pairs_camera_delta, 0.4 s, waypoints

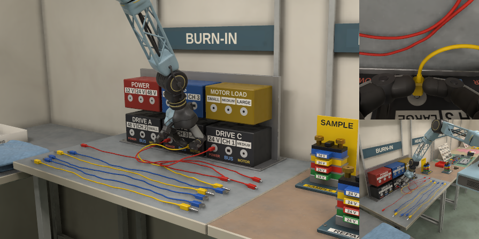R 33 98 1674, 21 83 52, -79 -17 60, 8, tips 0 -17 157, 30 126 155, 0 14 159, -30 126 156. Camera 1330, -3 -98 -20

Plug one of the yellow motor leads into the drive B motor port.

position x=-5 y=+2 z=-6 rotation rx=-1.7 ry=-1.4 rz=+1.9 grip=+14 thumb thumb_x=+0 thumb_y=-6 thumb_z=+1 index index_x=+0 index_y=-2 index_z=+2 middle middle_x=+0 middle_y=+7 middle_z=+2 ring ring_x=+0 ring_y=-1 ring_z=+1
